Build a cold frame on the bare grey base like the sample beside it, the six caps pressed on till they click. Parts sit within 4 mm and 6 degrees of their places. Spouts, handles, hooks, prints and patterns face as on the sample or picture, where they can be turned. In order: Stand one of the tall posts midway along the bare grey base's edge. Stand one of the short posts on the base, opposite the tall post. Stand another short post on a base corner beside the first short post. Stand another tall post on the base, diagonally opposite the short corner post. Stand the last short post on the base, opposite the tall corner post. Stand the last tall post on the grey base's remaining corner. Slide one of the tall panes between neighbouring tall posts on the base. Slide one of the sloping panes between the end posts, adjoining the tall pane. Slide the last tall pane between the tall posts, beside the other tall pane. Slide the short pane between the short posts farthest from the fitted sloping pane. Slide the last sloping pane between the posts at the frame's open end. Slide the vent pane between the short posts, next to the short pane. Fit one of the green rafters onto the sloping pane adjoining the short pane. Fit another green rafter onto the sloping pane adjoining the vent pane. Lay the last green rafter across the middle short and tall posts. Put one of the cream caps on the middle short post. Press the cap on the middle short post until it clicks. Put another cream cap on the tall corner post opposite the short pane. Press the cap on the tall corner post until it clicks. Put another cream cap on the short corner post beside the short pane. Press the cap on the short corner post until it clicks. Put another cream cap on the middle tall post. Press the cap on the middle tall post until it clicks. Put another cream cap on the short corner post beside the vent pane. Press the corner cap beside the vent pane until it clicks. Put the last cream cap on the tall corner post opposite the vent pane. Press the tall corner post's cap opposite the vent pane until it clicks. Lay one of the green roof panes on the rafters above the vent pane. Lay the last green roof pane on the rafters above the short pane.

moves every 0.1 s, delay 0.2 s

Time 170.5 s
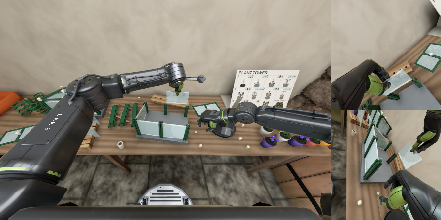C550 R549627326500600500426500567015t515525624i515567626m506544574r490540566l479539559e623553265 L516603369501600506485506401000t515460623i523447625m505447625r490457556l478458551e440555312 E500549

hold
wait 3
L500501500500501500500
L501505501501502500500
L501507500501502500500t501483493m500509494
L500508499
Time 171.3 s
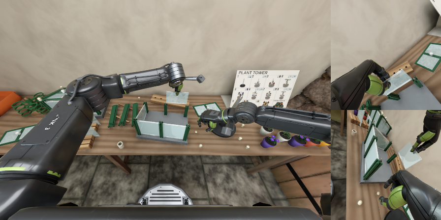C550 R549627326500600500426500567015t515525624i515567626m506544574r490540566l479539559e623553265 L517604370501600507483507402000t515460623i523447625m505447625r490457556l478458551e440556312 E500549

L499508499
L499508499
L499506499
L499505499
L499504499
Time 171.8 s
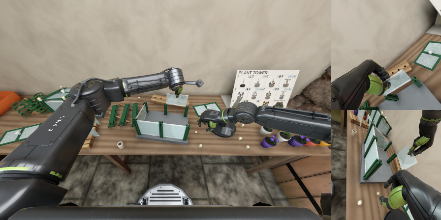C550 R549627326500600500426500567015t515525624i515567626m506544574r490540566l479539559e623553265 L517609370501600507482507402000t515460623i523447625m506447624r490457556l478458551e440559312 E500549

L499504499
hold
Li498510496m500508496
hold
hold
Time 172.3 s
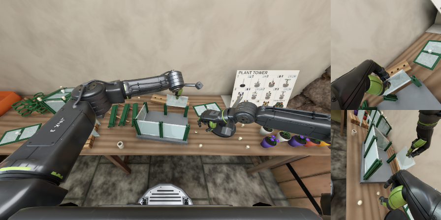C550 R549627326500600500426500567015t515525624i515567626m506544574r490540566l479539559e623553265 L517611370501600507482507402000t515460623i523447625m506447624r490457556l478458551e440560312 E500549

L499495499
L499493499
L499492498
L499493498
L499495499
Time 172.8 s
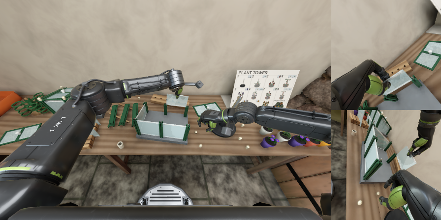C550 R549627326500600500426500567015t515525624i515567626m506544574r490540566l479539559e623553265 L517609370501600507482507402000t515460623i523447625m507447624r490457556l478458551e440559312 E500549

hold
hold
hold
hold
L499499498
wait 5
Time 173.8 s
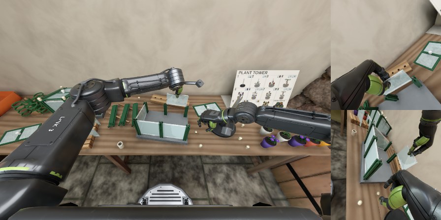C550 R549627326500600500426500567015t515525624i515567626m506544574r490540566l479539559e623553265 L517609370501600507482507402000t515460623i523447625m507447624r490457556l478458551e440559312 E500549

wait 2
L498499499500499499500
L497500499500498499500
L497501499499498499500
L498502499
L499503499
L499503499
L499503499
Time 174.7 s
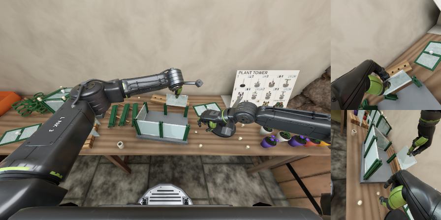C550 R549627326500600500426500567015t515525624i515567626m506544574r490540566l479539559e623553265 L516610370502600506485506401000t515460623i523447625m507447624r490457556l478458551e440560312 E500549

hold
hold
hold
L499504499
L499511499e503503500
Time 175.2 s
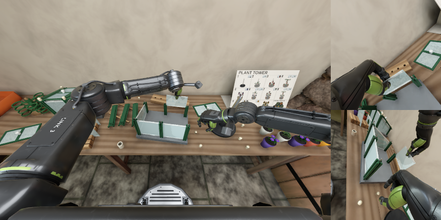C550 R549627326500600500426500567015t515525624i515567626m506544574r490540566l479539559e623553265 L516611370502600506485506401000t515460623i523447625m507447624r490457556l478458551e440560312 E500549

L499519499
L500522499
L500525498
L499524499501500500500
L499524499
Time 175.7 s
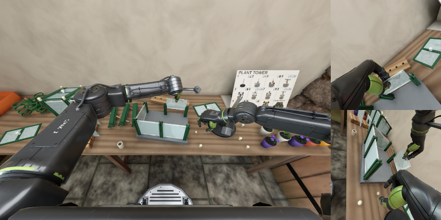C550 R549627326500600500426500567015t515525624i515567626m506544574r490540566l479539559e623553265 L517621370502600506485506401000t515460623i523447625m507447624r490457556l478458551e441565311 E500549

L499523498
L499517498
L499511499
L499507499t502483493i498509496e504501500
L499505499
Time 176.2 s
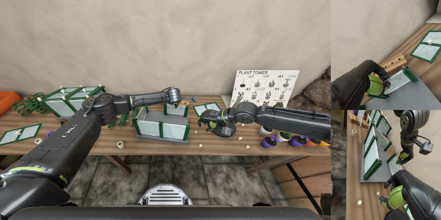C550 R549627326500600500426500567015t515525624i515567626m506544574r490540566l479539559e623553265 L517633370502600506485507401000t515460623i523447625m507447624r490457556l478458551e442572310 E500549

hold
hold
Lt502487495i499507497m499507497
L499499499t500496499i500502499m500502499
Lt500501500i500499500m500499500
Lt500503500i500497500m500497500
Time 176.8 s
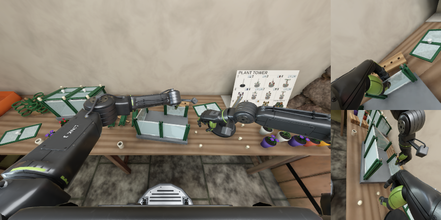C550 R549627326500600500426500567015t515525624i515567626m506544574r490540566l479539559e623553265 L517634370502600507485507401000t515461624i523447625m507446625r490457556l478458551e443572310 E500549

Lt500504500i500496500m500496500
hold
Li500496500m500496500r500501502l500501501
Lt500502500r500502504l500502504
Lr500503505l501503504
Li500499500r500501506l501501505
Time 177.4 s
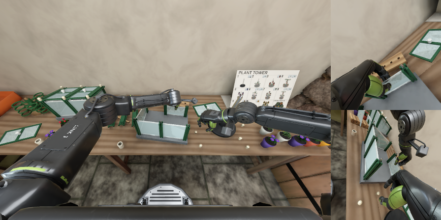C550 R549627326500600500426500567015t515525624i515567626m506544574r490540566l479539559e623553265 L517635370502600507485507401008t515465624i523442625m507441625r490457557l478459551e443572310 E500549

Lt500501501
Lr500500504l500500502
Ll500500502
Lr500500502
L499494498r500500502l500500502
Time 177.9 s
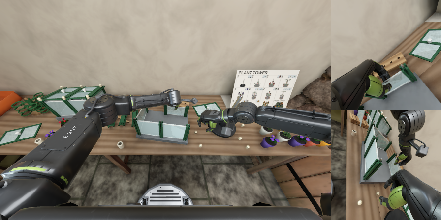C550 R549627326500600500426500567015t515525624i515567626m506544574r490540566l479539559e623553265 L517635370502600507485507401012t515467625i523440625m507440625r490460564l478461557e443572310 E500549

L499488498
L498479499l501500501
L495472498500499500500
L483469494499498500500
L468472490499498500500
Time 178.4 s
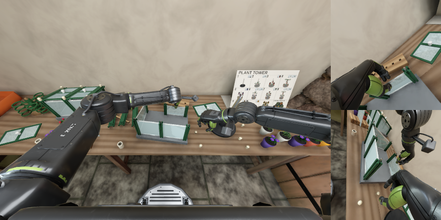C550 R549627326500600500426500567015t515525624i515567626m506544574r490540566l479539559e623553265 L516626369502600507485507401012t515467625i523440625m507440625r490460566l479461559e441568311 E500549

L457478487499497499500e458486497
L451486486499497500500e455489493
L449493485499498500500e455494489
L449496484499498500500e455497485
L449497484499498500500e456496482
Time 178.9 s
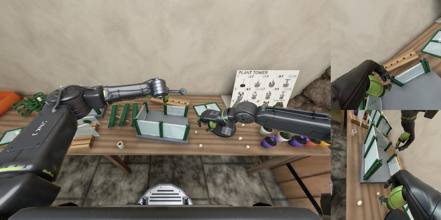C550 R549627326500600500426500567015t515525624i515567626m506544574r490540566l479539559e623553265 L494617363502600506490506401012t515467625i523440625m507440625r490460566l479461559e418562308 E500549

L449497485498498500500
L448497485498498500500
L448497484499498500500
L449498484499498500500
L449497485499497501500e466493469
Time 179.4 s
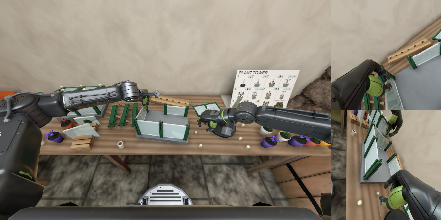C550 R550627326500600500426500567015t515525624i515567626m506544574r490540566l479539559e623553265 L465615356502600504494504400012t515467625i523440625m507440625r490460566l479461559e393560296 E500549

L449497485e466491465
L450497485499498500500e469492463
L450497484499498500500
L449496485499498500500
L449498485499497500500
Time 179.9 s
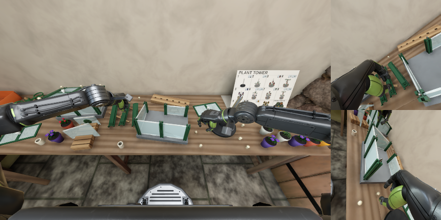C550 R550627327500600500426500567015t515525624i515567626m506544574r490540566l479539559e624553265 L438614348501600503498503400012t515467625i523440625m507440625r490460566l479461559e375557276 E500549

L449497485
L450497484499498500500
L450497484499497500500
L450497485
L450497485499498501500
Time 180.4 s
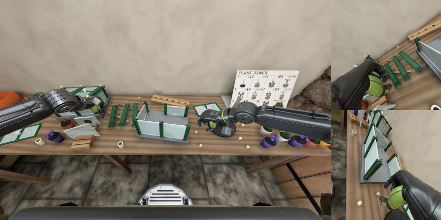C550 R550627327500600500426500567015t515525624i515567626m506544574r490540566l479539559e624553265 L409613341501600501503501400012t515467625i523440625m507440625r490460566l479461559e365554253 E500549

L449499485499497501500
L450503485499497500500
L456511486499498500500
L464519489500498501500
L477521492500498501500
